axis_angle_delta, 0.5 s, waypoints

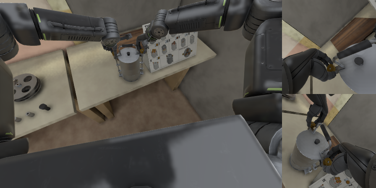R 594 -103 203, -1 0 -100, 85 52 -1, 19, tips 11 24 104, 20 56 105, 5 56 105, -8 34 55, -18 33 49. L 604 54 205, 0 0 -100, -95 -30 0, 20, tips 13 -23 104, 20 -55 105, 5 -55 105, -8 -34 55, -18 -33 50. Base. Camera 117 -12 616, 45 -8 -89, -17 -98 0

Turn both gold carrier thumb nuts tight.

right position: 0.1 0.2 0.1; rotation: 0.00 -0.01 -1.00 61.8; gripper: 0.3; thumb: 0.4 2.1 -0.7; index: -0.2 -1.1 -0.3; middle: -0.1 -1.1 -0.4; ring: 0.0 0.0 -0.4; little: 0.1 0.1 -0.3
left position: 0.0 0.1 0.0; rotation: 0.00 0.01 -1.00 61.5; gripper: 0.2; thumb: 0.1 -2.3 -0.8; index: -0.2 1.0 -0.4; middle: 0.0 0.9 -0.5; ring: 0.0 0.0 -0.4; little: 0.1 0.0 -0.3
base: 0.0 0.0 0.0
